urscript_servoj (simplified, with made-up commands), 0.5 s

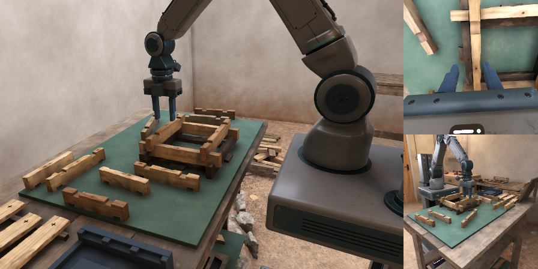R joints 7 31 4 104 -2 46 83, 562 -29 125, 0 1 -100, -100 -9 0, 44. Torso joints 529. Base. Camera 88 676 423, 40 -83 -40, -90 -43 -2
servoj([0.1194, 0.5383, 0.0739, 1.8086, -0.0415, 0.7954, 1.4504])
rq_move(154)
set_torso([0.529])
set_base([0.000, 0.000, 0.0000])

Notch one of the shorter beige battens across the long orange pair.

servoj([0.2205, 0.7515, 0.0937, 1.4088, -0.0675, 0.9879, 1.1957])
